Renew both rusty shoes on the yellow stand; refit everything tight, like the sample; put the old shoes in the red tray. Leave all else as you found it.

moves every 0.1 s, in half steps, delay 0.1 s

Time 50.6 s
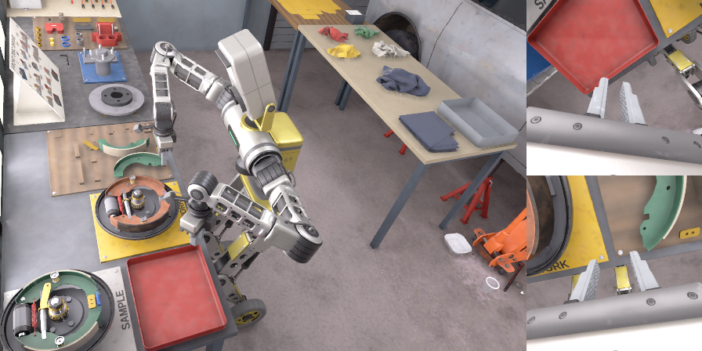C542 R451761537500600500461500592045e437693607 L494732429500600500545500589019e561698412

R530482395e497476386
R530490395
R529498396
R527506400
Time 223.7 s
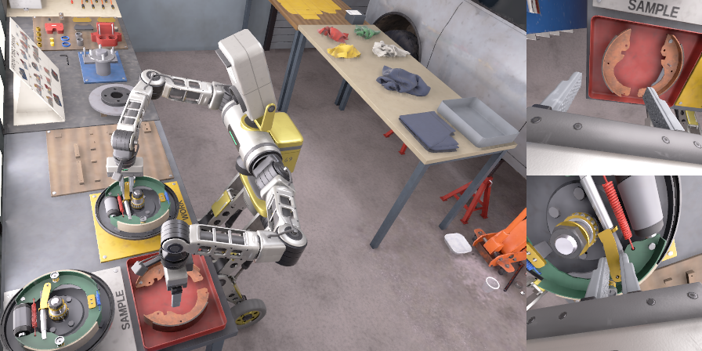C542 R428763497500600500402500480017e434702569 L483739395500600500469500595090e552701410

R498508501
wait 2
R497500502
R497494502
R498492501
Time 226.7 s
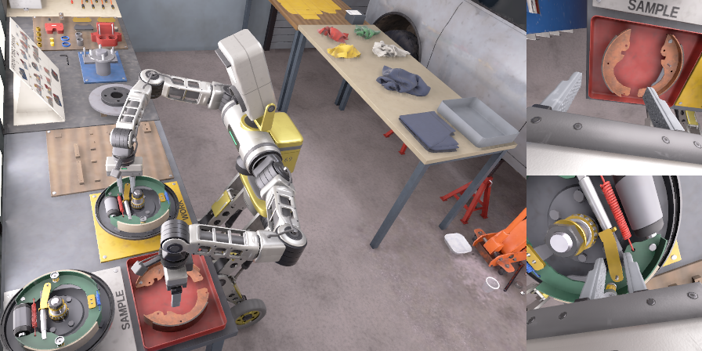C542 R428765498504600492402502482027e433704574 L483739395500600500469500595090e552701410

R500470500
R500468500
R502452499501498502500
R507434493501496502540
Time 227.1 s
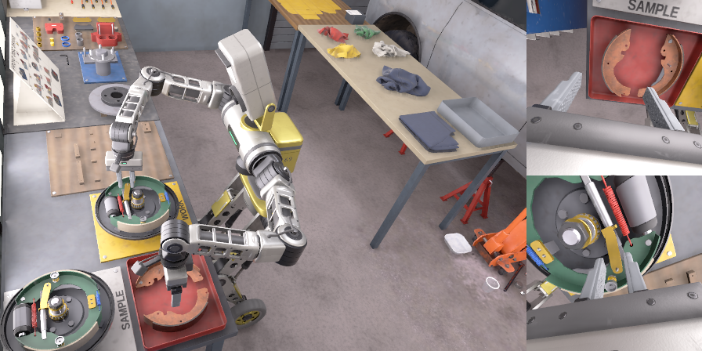C542 R428758498504600492402502482027e434701574 L483739395500600500469500595090e552701410

R520422476503490500540
R531416461504482502540
R537414452505478504540
R540416449507476503540
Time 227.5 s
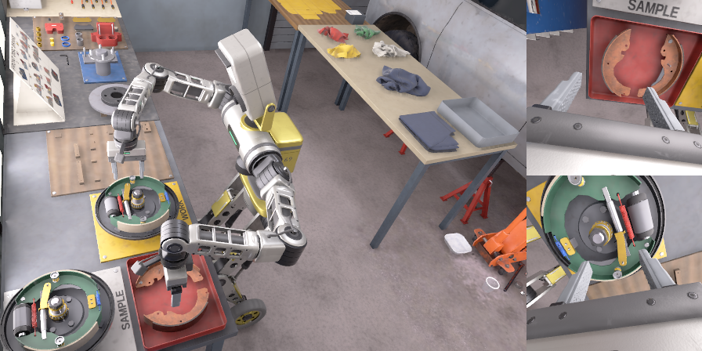C542 R433740491503600494404501472084e437694568 L483739395500600500469500595090e552701410

R540420449507476503511
R537424452505478504500
R529440462502484503500
R521458475502488503500
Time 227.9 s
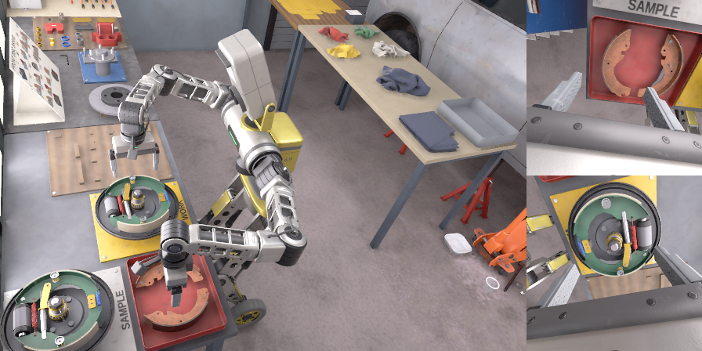C542 R441723481501600499410501456110e446685553 L483739395500600500469500595090e552701410

R511478487
hold
hold
hold
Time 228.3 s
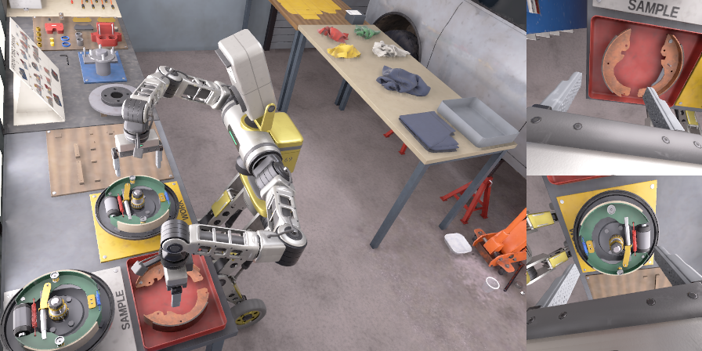C542 R443719478500600500412500453110e451683548 L483739395500600500469500595090e552701410

hold
hold
hold
hold
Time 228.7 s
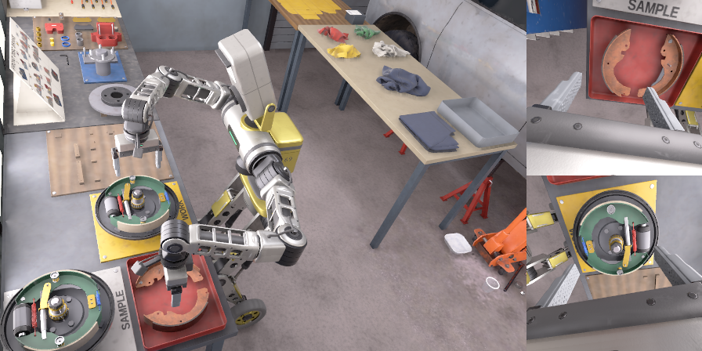C542 R443719478500600500412500453110e451683548 L483739395500600500469500595090e552701410

hold
hold
hold
hold
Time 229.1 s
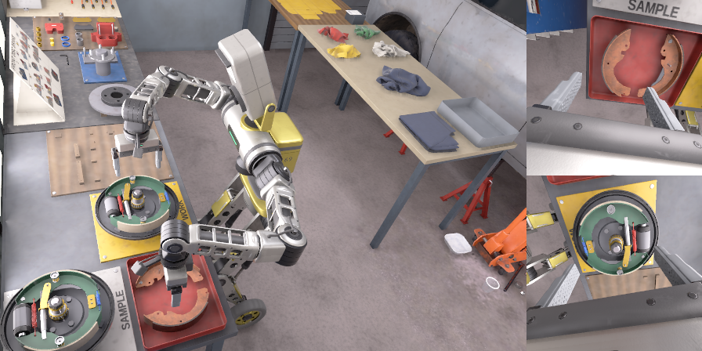C542 R443719478500600500412500453110e451683548 L483739395500600500469500595090e552701410

done
